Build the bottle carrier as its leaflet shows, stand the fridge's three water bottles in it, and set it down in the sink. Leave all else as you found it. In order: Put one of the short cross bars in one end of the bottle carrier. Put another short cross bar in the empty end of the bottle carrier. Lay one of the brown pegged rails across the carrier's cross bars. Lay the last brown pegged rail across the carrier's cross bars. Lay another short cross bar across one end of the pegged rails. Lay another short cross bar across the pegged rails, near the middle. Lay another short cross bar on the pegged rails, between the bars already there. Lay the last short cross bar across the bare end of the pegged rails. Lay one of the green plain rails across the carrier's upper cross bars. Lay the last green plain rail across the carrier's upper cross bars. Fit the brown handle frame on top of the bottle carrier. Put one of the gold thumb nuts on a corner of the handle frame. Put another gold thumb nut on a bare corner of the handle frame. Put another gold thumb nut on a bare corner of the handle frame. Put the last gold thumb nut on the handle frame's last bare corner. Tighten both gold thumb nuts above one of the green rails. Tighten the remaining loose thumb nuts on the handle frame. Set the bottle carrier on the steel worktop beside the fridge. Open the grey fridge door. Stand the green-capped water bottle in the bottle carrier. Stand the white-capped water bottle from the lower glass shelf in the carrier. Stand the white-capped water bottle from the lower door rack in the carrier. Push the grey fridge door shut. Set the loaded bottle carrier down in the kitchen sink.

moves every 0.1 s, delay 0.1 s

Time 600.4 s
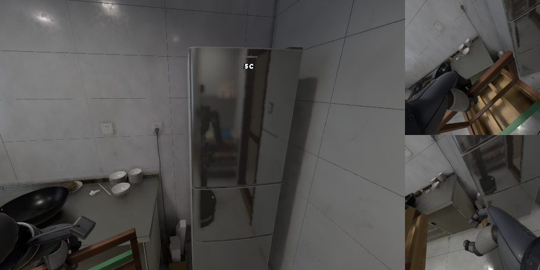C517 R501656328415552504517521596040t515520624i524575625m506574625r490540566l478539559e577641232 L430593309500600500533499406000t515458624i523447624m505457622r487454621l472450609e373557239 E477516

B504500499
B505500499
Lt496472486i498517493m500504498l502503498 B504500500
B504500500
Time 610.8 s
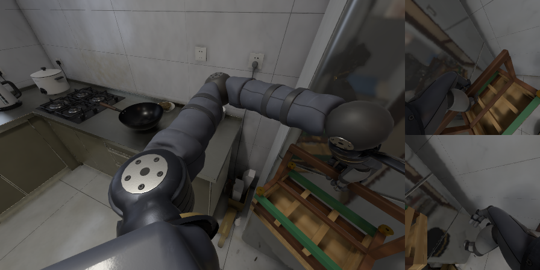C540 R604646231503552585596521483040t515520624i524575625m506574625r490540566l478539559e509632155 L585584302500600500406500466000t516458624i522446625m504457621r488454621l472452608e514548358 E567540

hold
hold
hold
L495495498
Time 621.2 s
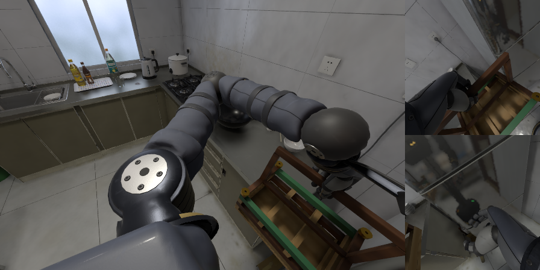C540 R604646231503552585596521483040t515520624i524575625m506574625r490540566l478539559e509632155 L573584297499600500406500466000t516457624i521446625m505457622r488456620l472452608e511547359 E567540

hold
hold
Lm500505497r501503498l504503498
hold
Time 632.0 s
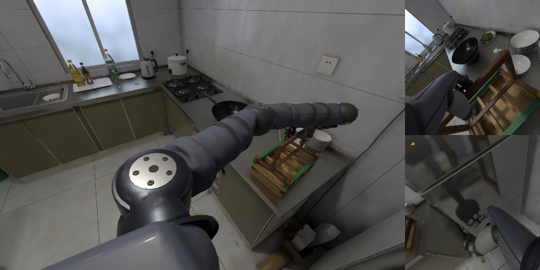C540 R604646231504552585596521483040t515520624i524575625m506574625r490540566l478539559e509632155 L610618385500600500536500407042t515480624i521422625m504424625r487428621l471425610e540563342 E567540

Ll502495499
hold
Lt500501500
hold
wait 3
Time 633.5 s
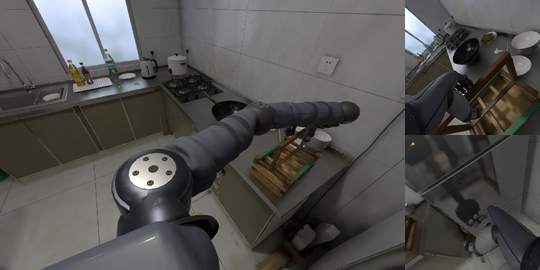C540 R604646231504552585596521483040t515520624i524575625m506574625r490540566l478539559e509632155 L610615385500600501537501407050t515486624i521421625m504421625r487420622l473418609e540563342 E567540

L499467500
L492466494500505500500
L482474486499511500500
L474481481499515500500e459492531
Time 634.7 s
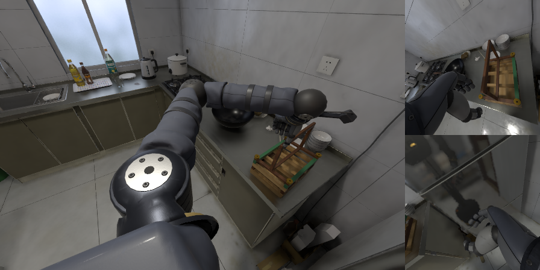C540 R604646231503552585596521483040t515520624i524575625m506574625r490540566l478539559e509632155 L576595357500600501463501407050t515486624i521421625m504421625r487420622l473418609e495555364 E567540

L488500489499509500500
L496501495499504501500
hold
L500500500
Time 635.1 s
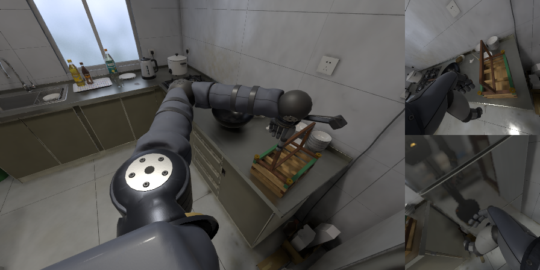C540 R604646231503552585596521483040t515520624i524575625m506574625r490540566l478539559e509632155 L571595353500600500453500412050t515486624i521421625m504421625r487420622l473418609e486555365 E567540

hold
L500499499
L502501497500501500500
L505503495499503500500
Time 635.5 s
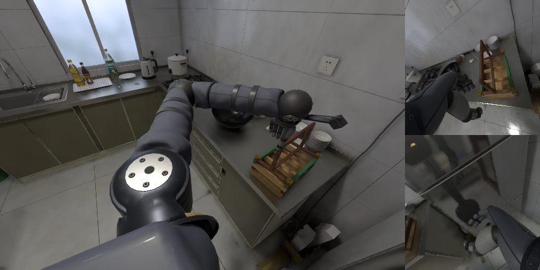C540 R604646231504552585596521483040t515520624i524575625m506574625r490540566l478539559e509632155 L572595353500600500453500412050t515486624i521421625m504421625r487420622l473418609e486555365 E567540

L507505491499504499500
L510507487499505499500
Re499500500 L512509482498507499500e511510499
L515511478497509499500e513514499
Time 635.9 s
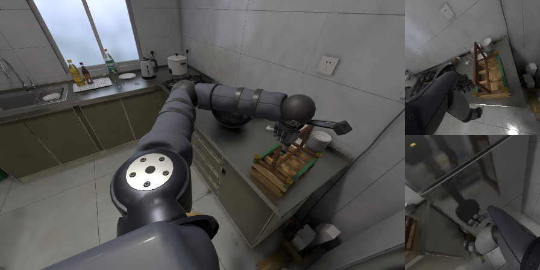C540 R604646231504552585596521483040t515520624i524575625m506574625r490540566l478539559e509632155 L575597348501600498447499415050t515486624i521421625m504421625r487420622l473418609e488556365 E567540

L516513474497510498500e514517498
L517515471496511497500e514520497
L518517466494512497500e515522496
L518518462493512496500e515525495
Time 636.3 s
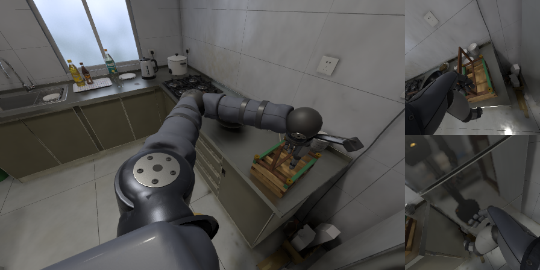C540 R604646231504552585596521483040t515520624i524575625m506574625r490540566l478539559e509632155 L582603337503600492435496424050t515486624i521421625m504421625r487420622l473418609e494563364 E567540

L517518458492512495500e514530493
L516518455491513495500e515532490
L514517453490513494500e512536488
L512516452488512493500e509540485
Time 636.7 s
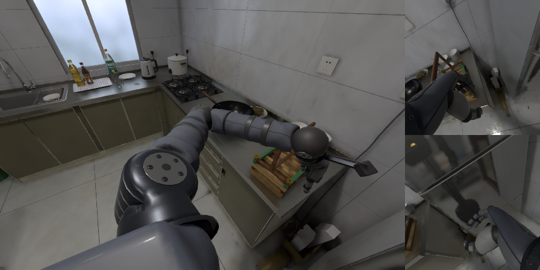C540 R604646231504552585596521483040t515520624i524575625m506574625r490540566l478539559e509632155 L590611318507598480421493439050t515486624i521421625m504421625r487420622l473418609e501575361 E567540

L510515452486510493500e505544482
L508513454486508492500e502545479
L506511457485507492500e497546476
L504509461484505492500e492547473
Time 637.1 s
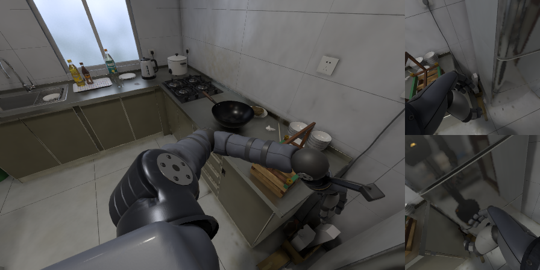C540 R604646231503552585596521483040t515520624i524575625m506574625r490540566l478539559e509632155 L594617297513590460413491452050t515486624i521421625m504421625r487420622l473418609e504593353 E567540

L503508466484502492500e487546470
L501507472484500492500e483544467
L499507479484498492500e478542464
L498507487485495492500e474539462
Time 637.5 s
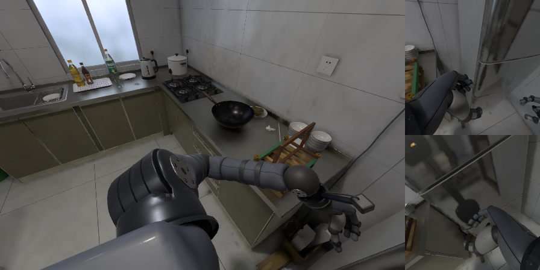C540 R604646231503552585596521483040t515520624i524575625m506574625r490540566l478539559e509632155 L595619283522576439410491457050t515486624i521421625m504421625r487420622l473418609e500612340 E567540

L496509494486493493500e471535460
L494511500487491494500e468530459
L492514505489490496500e467525458
L490516510490488497500e466520458
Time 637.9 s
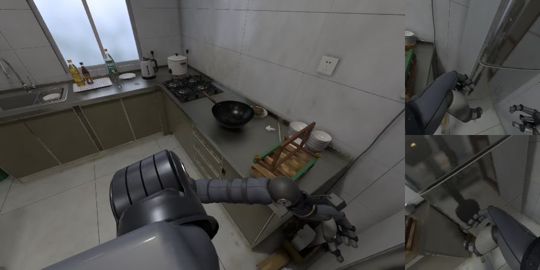C540 R604646231503552585596521483040t515520624i524575625m506574625r490540566l478539559e509632155 L594623281536560429415490449050t515486624i521421625m504421625r487420622l473418609e488627324 E567540

L488518514491487498500e466515459
L485520517493487499500e466511461
L483522519495487500500e468507463
L481522519496488501500e469503465
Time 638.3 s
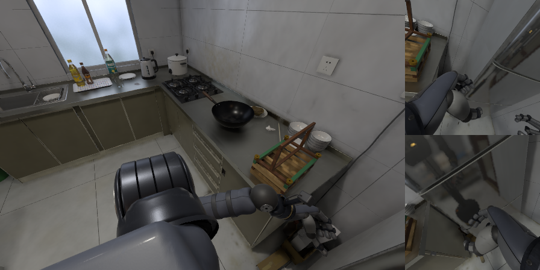C540 R604646231503552585596521483040t515520624i524575625m506574625r490540566l478539559e509632155 L589630287550551430425486435050t515486624i521421625m504421625r487420622l473418609e473634307 E567540

L480522518498488501500e472500467
L479521517499489502500e474499470
L479520516499490503500e478497474
L481517514499492503500e482496478
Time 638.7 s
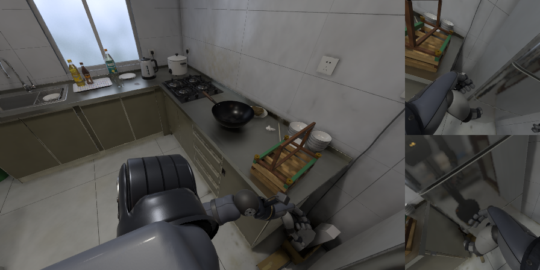C540 R604646231503552585596521483040t515520624i524575625m506574625r490540566l478539559e509632155 L581639295561550438437482424050t515486624i521421625m504421625r487420622l473418609e461634293 E567540

L483514512500493502500e485496481
L486512510500494502500e488497485
L490509507500496502500e491497489
L494505504500497501500e495498494
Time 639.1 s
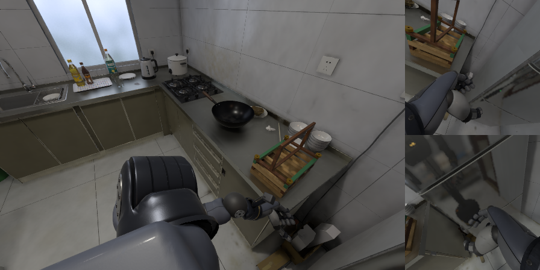C540 R604646231503552585596521483040t515520624i524575625m506574625r490540566l478539559e509632155 L574645300565551444446479419050t515486624i521421625m504421625r487420622l473418609e454633285 E567540

L497502501e497499497
Le500500499
hold
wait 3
L501501501
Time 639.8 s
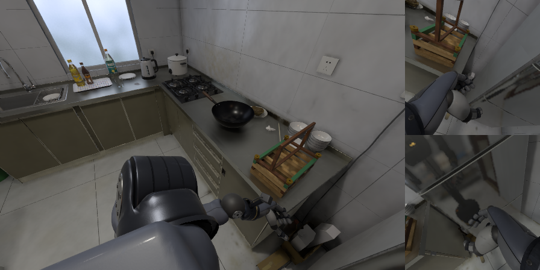C540 R604646231504552585596521483040t515520624i524575625m506574625r490540566l478539559e509632155 L573646301565552445447479418050t515486624i521421625m504421625r487420622l473418609e453632283 E567540

hold
hold
hold
B499500498
B494500491
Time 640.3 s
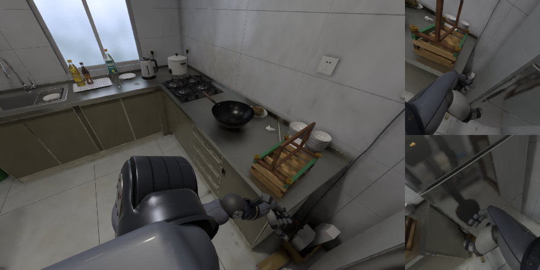C540 R604646231504552585596521483040t515520624i524575625m506574625r490540566l478539559e509632155 L573646301565552445447479418050t515486624i521421625m504421625r487420622l473418609e453632283 E567540

B485500478
L499499499 B474501463
R497498497 L498498497 B465502449
B458502439
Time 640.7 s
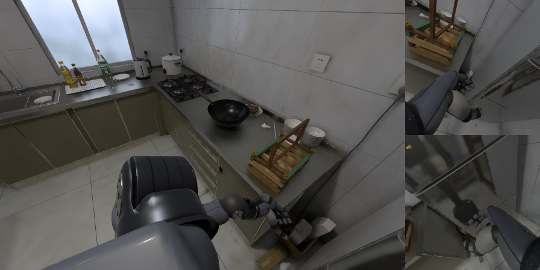C540 R603646231503552585596521483040t515520624i524575625m506574625r490540566l478539559e508632154 L573647301565552445447479418050t515486624i521421625m504421625r487420622l473418609e452632283 E567540

B453503433
L500500500500501500500 B449504427
B447504423
R499500500 B446504425
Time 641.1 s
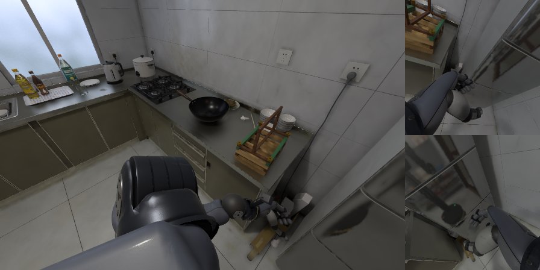C540 R604646231503552585596521483040t515520624i524575625m506574625r490540566l478539559e509632155 L573646301565552444447479418050t515486624i521421625m504421625r487420622l473418609e453632283 E567540

B448504428
B452503432
B458503441
L501501502 B464502451
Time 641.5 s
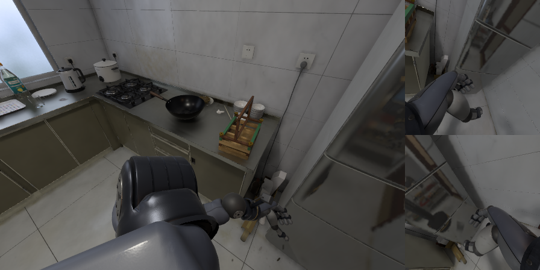C540 R604646231504552586596521483040t515520624i524575625m506574625r490540566l478539559e510632155 L574646301565552444446479418050t515486624i521421625m504421625r487420622l473418609e454632284 E567540

L501501502 B473502463
R501500502 B482501476
L501501502 B492501490
L501501503500499500500
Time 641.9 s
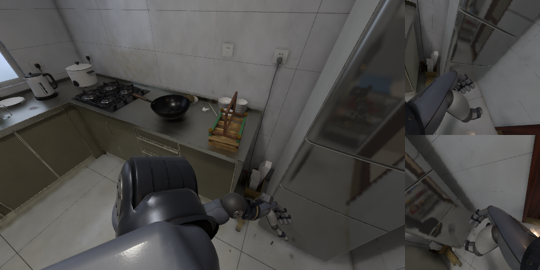C540 R604646231504552585596521483040t515520624i524575625m506574625r490540566l478539559e510632155 L574646301565552444446479418050t515486624i521421625m504421625r487420622l473418609e454632284 E567540

R502501502 L501501502
hold
hold
hold
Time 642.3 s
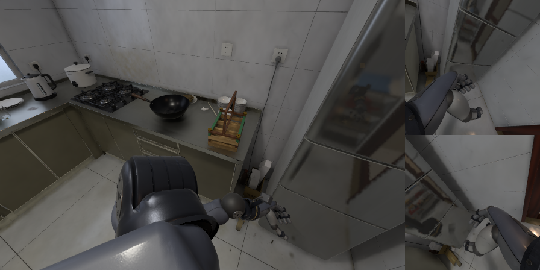C540 R604646231503552585596521483040t515520624i524575625m506574625r490540566l478539559e509632155 L573646301565552445447479418050t515486624i521421625m504421625r487420622l473418609e452632283 E567540

hold
hold
E499499
E485493
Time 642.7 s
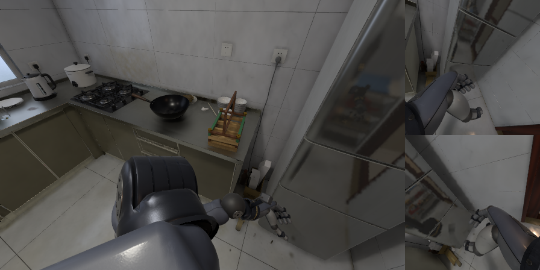C540 R604646231504552585596521483040t515520624i524575625m506574625r490540566l478539559e509632155 L573646301565552445447479418050t515486624i521421625m504421625r487420622l473418609e453632283 E567540

E458482
E423467
E391454
E370445
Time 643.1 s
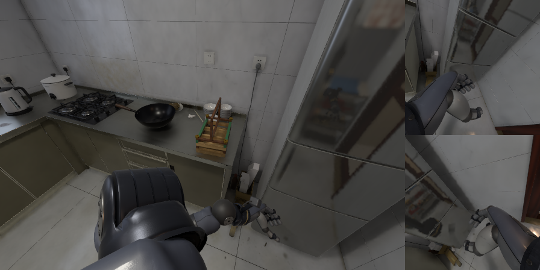C537 R603647245492552585598521497040t515520624i524575625m506574625r490540566l478539559e519634156 L562648310573552455459479411050t515486624i521421625m504421625r487420622l473418609e446633275 E559536

E364442
E373446
E396456
E431471
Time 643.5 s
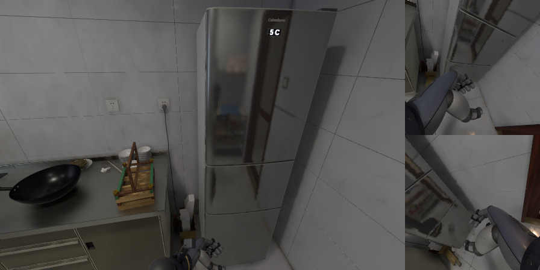C523 R579653293448552568585521549040t515520624i524575625m506574625r490540566l478539559e554639175 L510653328586552499512479403050t515486624i521421625m504421625r487420622l473418609e429639237 E527523

hold
hold
hold
hold
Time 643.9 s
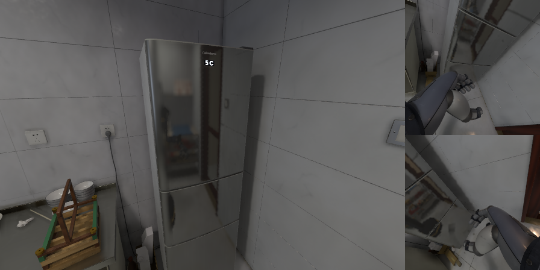C518 R561655309434552554571521567040t515520624i524575625m506574625r490540566l478539559e565641188 L487655327583552519534479408050t515486624i521421625m504421625r487420622l473418609e429641220 E514517

hold
hold
L495496505501499499500t500502500i500498500m500498500r500498500l500498500e490499505
L489491511503497498500t500510500i500490500m500490500r500490500l500493500e482498510
L479483522505495497500t500512500i500488500m500488500r500488500l500491499e482498514
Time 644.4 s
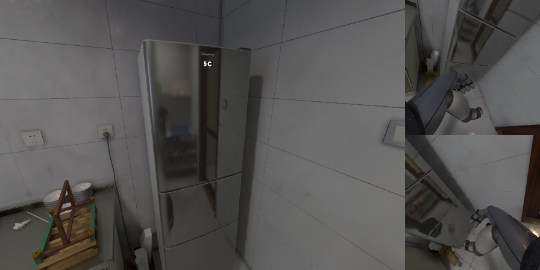C517 R561655310433552554571521568040t515520624i524575625m506574625r490540566l478539559e565641188 L485655327583551521535480409051t515486624i521421625m504420625r487420622l473417609e428641220 E513517

L470476530506493496500i500491500e488500516
L466473535507491495500e491501518
L465472536508491494500e492502520
L464471537508491494500e493502521
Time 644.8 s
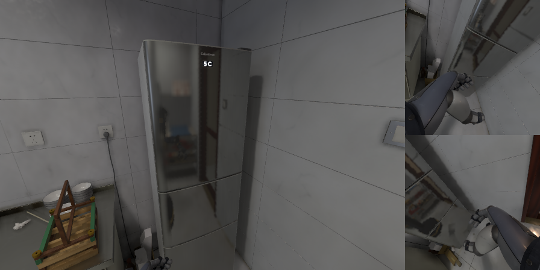C517 R561655310433552554571521568040t515520624i524575625m506574625r490540566l478539559e566641188 L474645339583544533543485411074t515497624i521409625m504408625r487408622l473409608e422641227 E513517

L464470537508491494500
L464471537508490494500
L465471537508490494500
L465471537508491495500
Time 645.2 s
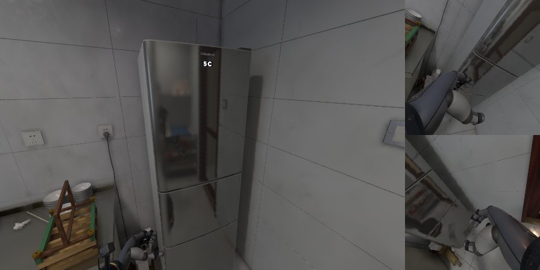C517 R561655310433552554571521568040t515520624i524575625m506574625r490540566l478539559e566641188 L459633356581532548553491416074t515498624i521409625m504408625r487408622l473409608e419641237 E513517

L465471538508491495500
L465472538508490494500
L465471537509490494500
L465471537508490495500
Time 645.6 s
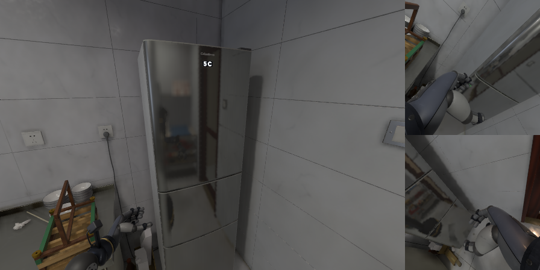C517 R561655310433552554571521568040t515520624i524575625m506574625r490540566l478539559e565641188 L443620372576519562563496423074t515498624i521409625m504408625r487408622l473409608e419642249 E513517

L466472537508491495500
L472474540507492495500
L481478542506492495500
L497484542504494497500
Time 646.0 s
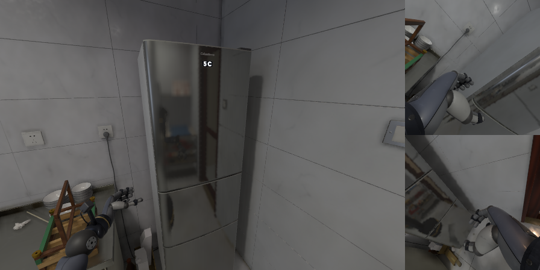C517 R561655310433552554571521568040t515520624i524575625m506574625r490540566l478539559e565641188 L429607389569506572573499431074t515498624i521409625m504408625r487408622l473409608e420639265 E513517

L512491540503497498500
L520497536
L522499532500499500500
L519500525
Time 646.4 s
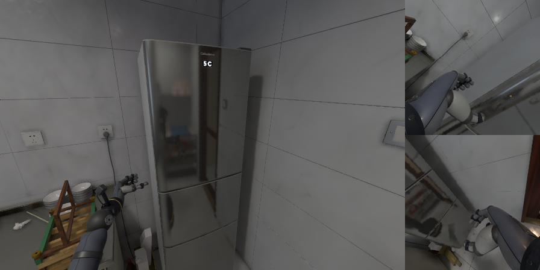C517 R561655310433552554571521567040t515520624i524575625m506574625r490540566l478539559e565641188 L430602406565500576576500435074t515498624i521409625m504408625r487408622l473409608e427636281 E513517

L514500518
L507501509
L503500503
hold
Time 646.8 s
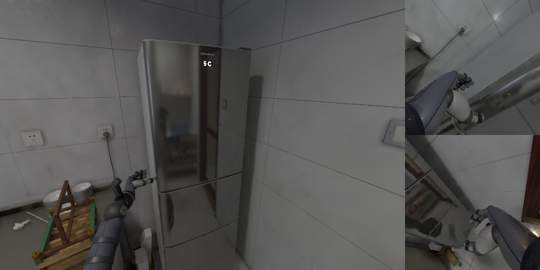C517 R561655310433552554571521567040t515520624i524575625m506574625r490540566l478539559e565641188 L436602414565500576576500435074t515498624i521409625m504408625r487408622l473409608e433633288 E513517

hold
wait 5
L499500499
hold
hold
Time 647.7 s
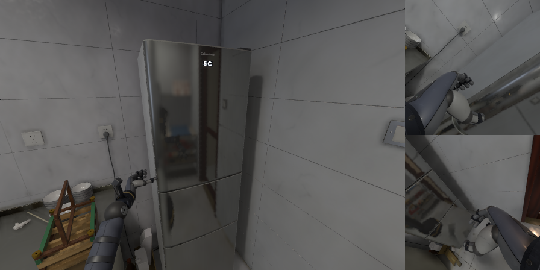C517 R561655310433552554571521568040t515520624i524575625m506574625r490540566l478539559e565641188 L437602414564500576576500436074t515498624i521409625m504408625r487408622l473409608e434633288 E513517

hold
L502500501
L506500502
L512500503
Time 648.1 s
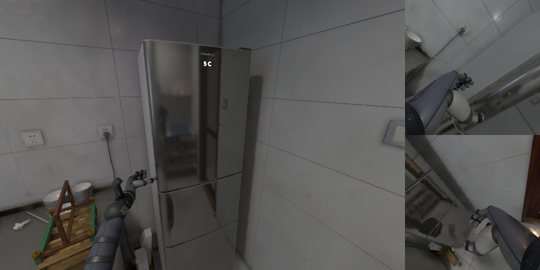C517 R561655310433552554571521568040t515520624i524575625m506574625r490540566l478539559e565641188 L437603415564500576576500436074t515498624i521409625m504408625r487408622l473409608e434633288 E513517

L516499504
L518499505
L517500506
L514500505
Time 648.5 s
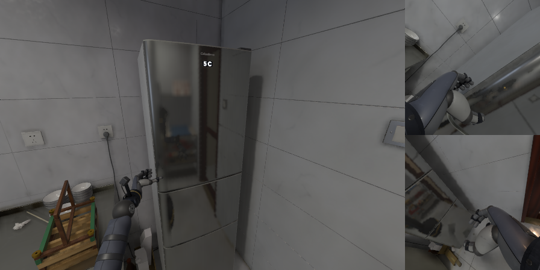C517 R561655310433552554571521568040t515520624i524575625m506574625r490540566l478539559e565641188 L444602416564500576576500436074t515498624i521409625m504408625r487408622l473409608e439633290 E513517

L512500505
L511500505
L510499504
L509499503
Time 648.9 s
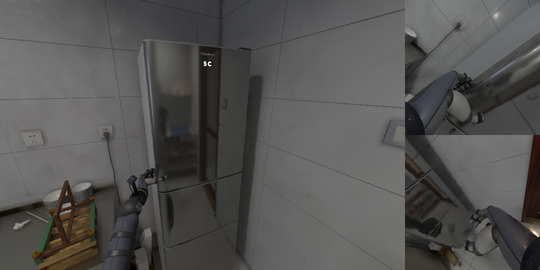C517 R561655310433552554571521568040t515520624i524575625m506574625r490540566l478539559e565641188 L449602419564500576576500436074t515498624i521409625m504408625r487408622l473409608e444632292 E513517

L508500501
L506500498
L504500495
L504500494
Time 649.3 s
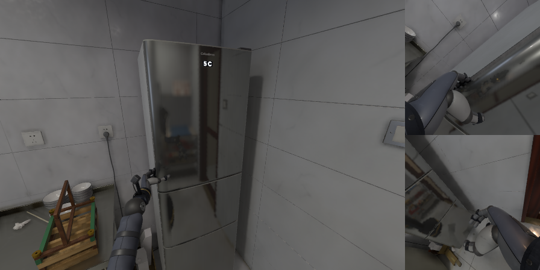C517 R561655310433552554571521568040t515520624i524575625m506574625r490540566l478539559e566641188 L451602419564500577577500436075t515498624i521408625m504407625r487408622l473407608e448632292 E513517

L504500493l500500501
L505500490
L507500486i500505501m500502501e503507490
L509499480l499500500e504509485
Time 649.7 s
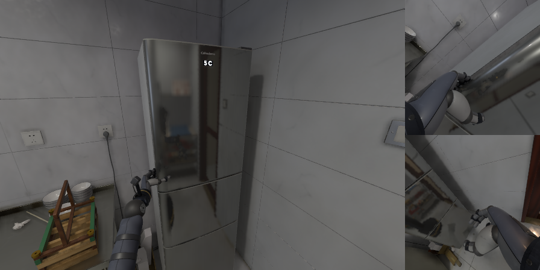C518 R561655309433552553571521567040t515520624i524575625m506574625r490540566l478539559e566641187 L453602416564500576576500436080t515498624i521402624m504405625r487403621l473406608e449633289 E513517

L513499472500501500500i499510502m500506500r500507500l499500500e503512480
L518499464i499514502m500508500r500509500e502515474
L522499461500501499500i499513502m500507500r500508500e499516471
L524499463500502499500i500508501e495514471
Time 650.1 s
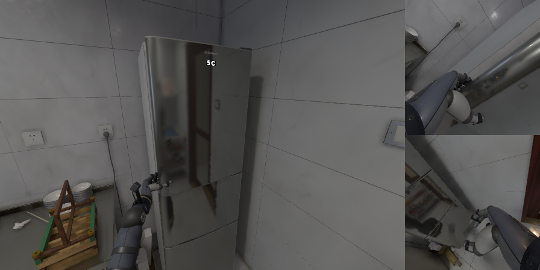C517 R561655310433552554571521568040t515520624i524575625m506574625r490540566l478539559e566641189 L457602406565500576576501435073t515498624i521410626m504409625r487409621l473408608e448638284 E513517

L524501465i500499500r500499500e491512471
L526501465499502500500r500497500e489510472
L529500463500503500500i500496499m499500500e488508473
L531499463i500497499l500498499e488507475
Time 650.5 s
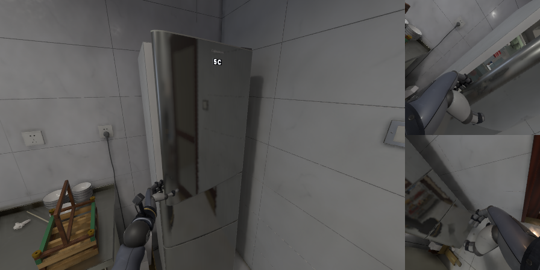C517 R561655309433552554571521568040t515520624i524575625m506574625r490540566l478539559e566641188 L467602390567501575575500433072t515498624i521411626m504410626r487409621l472408608e446643271 E513517

L530500466500503500500i500498500m500501500e489505479
L519500479i500499500m501500500e492503488
Le495501496
Lm500498500
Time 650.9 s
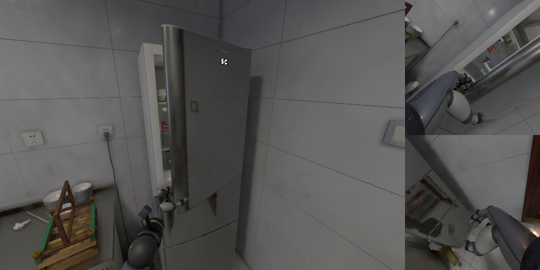C517 R561655310433552554571521568040t515520624i524575625m506574625r490540566l478539559e565641189 L476602379568500573573500432074t515498624i521408625m504410625r487408621l473409609e442645263 E513517

L500501501
hold
Lm500499500
R500500500
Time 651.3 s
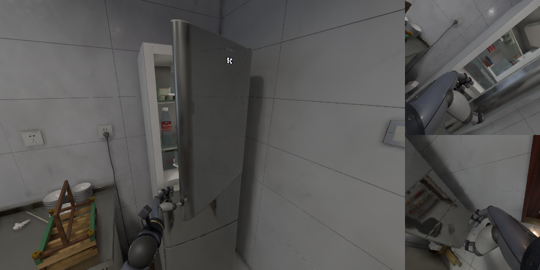C517 R561655310433552554571521568040t515520624i524575625m506574625r490540566l478539559e565641188 L477602379569500572572500431075t515499624i521408625m504409625r487408621l473409609e442645262 E513517

hold
L507500493e497500496
L520500480e494501490
L531500471500501500500e493502488
